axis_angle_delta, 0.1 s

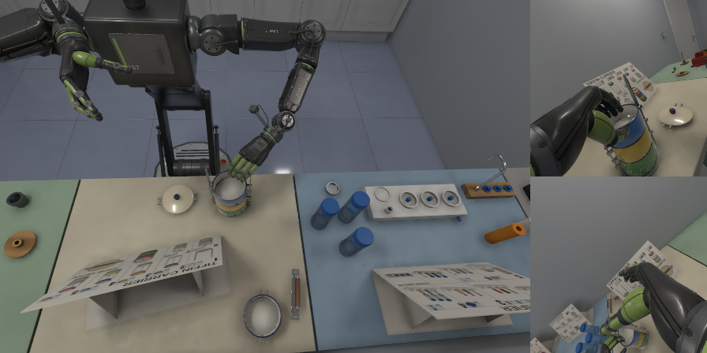R 410 23 1333, 44 87 -23, 85 -49 -18, 96, tips 15 -12 123, 21 106 124, 4 106 125, -13 107 122, -28 104 102. L 431 281 1014, 33 -54 -77, -68 42 -59, 30, tips 15 -24 124, 21 -69 125, 4 -69 125, -13 -70 121, -28 -82 109. Base. Camera 868 298 1764, -48 9 -87, 7 100 7

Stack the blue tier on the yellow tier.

right position: 0.0 0.0 0.0; thumb: 0.0 0.0 0.0
left position: -0.1 0.0 1.5; rotation: -0.48 0.86 -0.18 0.1; gripper: 3.0; thumb: 0.0 0.0 0.0; index: 0.0 0.0 0.0; middle: 0.0 0.0 0.0; ring: 0.0 0.1 0.0; little: 0.0 0.8 0.0
base: 0.0 0.0 0.0
